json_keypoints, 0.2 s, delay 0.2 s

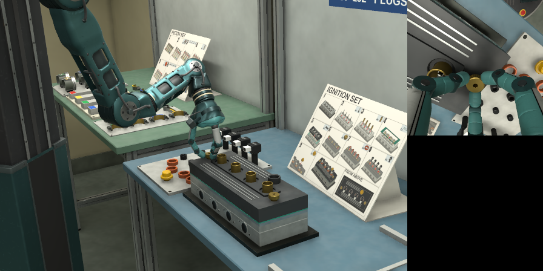R 298 296 123, 0 0 -100, -80 60 0, 20, tips 0 -18 151, 16 9 151, -17 10 151. Base. Camera 910 -1139 715, -38 87 -33, 92 38 -6
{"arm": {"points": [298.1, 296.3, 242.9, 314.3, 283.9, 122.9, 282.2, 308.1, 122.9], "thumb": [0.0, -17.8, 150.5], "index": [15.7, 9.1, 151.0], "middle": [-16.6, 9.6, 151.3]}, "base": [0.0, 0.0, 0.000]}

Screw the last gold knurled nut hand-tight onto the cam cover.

{"arm": {"points": [299.1, 297.2, 243.4, 317.1, 287.6, 123.4, 280.5, 306.4, 123.4], "thumb": [0.0, -19.0, 150.6], "index": [16.8, 9.1, 151.1], "middle": [-17.3, 9.7, 150.9]}, "base": [0.2, 0.0, 0.000]}
